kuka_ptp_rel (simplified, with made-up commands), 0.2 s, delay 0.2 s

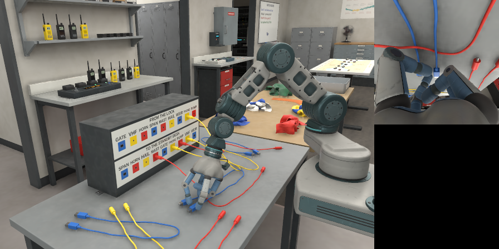R joints 54 -97 40 107 -14 12 -74, 443 247 18, 8 41 -91, -56 78 30, 34, tips 0 -25 127, -23 0 99, 0 29 157, -28 0 158. Torso joints 585. Base. Camera -8 963 571, 54 -78 -31, -83 -56 -2

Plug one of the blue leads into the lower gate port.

PTP_REL {A1 -0.03, A2 0.02, A3 0.16, A4 -0.01, A5 0.01, A6 -0.15, A7 -0.03}
GRIP(34.2)
